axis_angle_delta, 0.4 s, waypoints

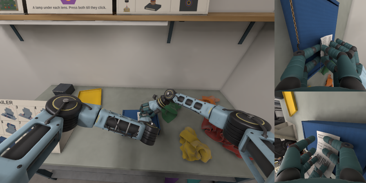R 558 -38 912, -2 71 -71, 2 -71 -71, 19, tips 19 -20 131, 19 15 130, -19 13 128, -19 -20 131. L 496 -41 916, 71 2 -71, 71 2 71, 0, tips 18 7 130, 19 -5 130, -19 -5 130, -19 6 130. Base. Camera 138 -1 1464, 76 0 -65, 0 -100 0

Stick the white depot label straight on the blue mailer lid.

right position: -0.1 0.0 -0.8; rotation: 0.17 0.98 0.09 0.1; gripper: 2.7; thumb: 0.0 0.0 0.0; index: 0.0 0.7 0.2; middle: 0.0 1.4 0.4; ring: 0.0 -0.1 0.0
left position: 0.0 0.0 0.1; rotation: -0.68 0.12 -0.72 0.1; thumb: 0.0 -1.0 -0.5; index: 0.0 1.2 -0.6; middle: 0.0 1.4 -0.7; ring: 0.0 -2.1 -1.3
base: 0.0 -0.1 0.0
